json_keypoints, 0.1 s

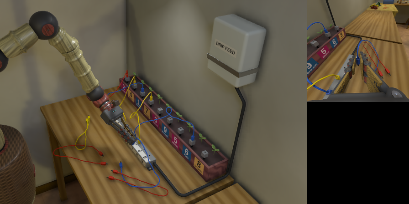R 654 -63 138, 46 -70 -54, -83 -56 2, 11. Base. Camera 345 -1210 1141, 28 78 -56, 95 -31 3
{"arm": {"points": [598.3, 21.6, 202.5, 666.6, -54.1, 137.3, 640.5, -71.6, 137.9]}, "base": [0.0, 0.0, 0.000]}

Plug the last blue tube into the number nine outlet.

{"arm": {"points": [582.6, 17.6, 156.3, 673.7, -50.9, 117.4, 659.9, -66.1, 117.3]}, "base": [0.2, 0.0, 0.000]}
